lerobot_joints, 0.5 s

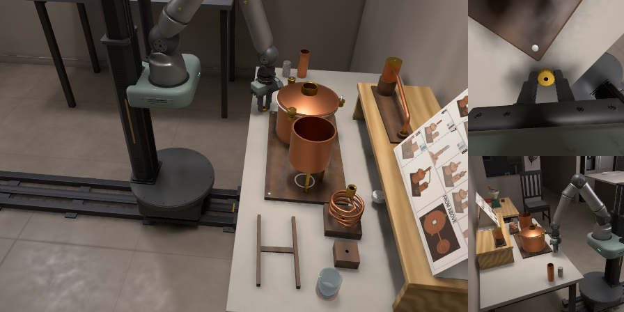R joints 3 30 -7 128 10 22 32, 430 -62 720, 0 0 -100, -77 -64 0, 27. Torso joints 402. Base. Camera 431 -1342 1596, -7 74 -67, 99 10 1
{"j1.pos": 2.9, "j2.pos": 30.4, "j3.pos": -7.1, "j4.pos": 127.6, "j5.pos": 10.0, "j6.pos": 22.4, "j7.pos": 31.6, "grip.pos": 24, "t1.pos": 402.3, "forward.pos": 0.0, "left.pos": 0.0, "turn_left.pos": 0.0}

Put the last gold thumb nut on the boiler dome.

{"j1.pos": 2.8, "j2.pos": 20.1, "j3.pos": -9.0, "j4.pos": 125.7, "j5.pos": 5.8, "j6.pos": 34.5, "j7.pos": 28.5, "grip.pos": 19, "t1.pos": 402.3, "forward.pos": 0.0, "left.pos": 0.0, "turn_left.pos": 0.0}
